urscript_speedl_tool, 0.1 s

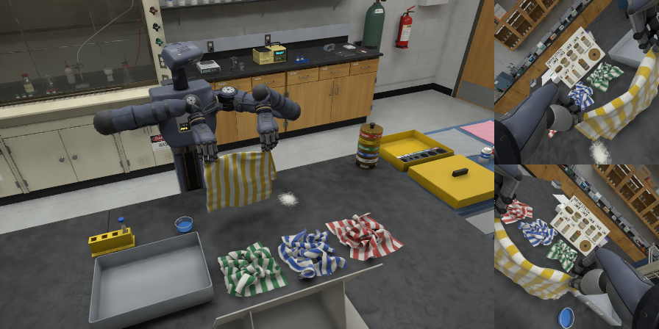R -163 606 1036, 6 99 -11, 44 -13 -89, 0, tips 16 39 126, 23 52 126, 4 51 127, -13 47 122, -28 49 110. L 36 607 1100, 2 99 -11, -12 11 99, 0, tips 14 -41 124, 20 -48 125, 4 -49 126, -13 -47 121, -28 -49 109. Base. Camera 899, -3 52 85, 100 5 0

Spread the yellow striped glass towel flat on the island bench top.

speedl(in_tool([-0.001, -0.022, 0.008, 0.00, 0.00, 0.00]), a=5) # right
rq_move(255) # right
set_thumb([0.000, 0.000, 0.000]) # right
set_index([0.000, 0.000, 0.000]) # right
set_middle([0.000, 0.000, 0.000]) # right
set_ring([0.000, 0.000, 0.000]) # right
set_little([0.000, 0.000, 0.000]) # right
speedl(in_tool([0.003, 0.020, 0.004, 0.00, 0.00, 0.00]), a=5) # left
rq_move(255) # left
set_thumb([0.000, 0.000, 0.000]) # left
set_index([0.000, 0.000, 0.000]) # left
set_middle([0.000, 0.000, 0.000]) # left
set_ring([0.000, 0.000, 0.000]) # left
set_little([0.000, 0.000, 0.000]) # left
set_base([0.000, 0.000, 0.00])
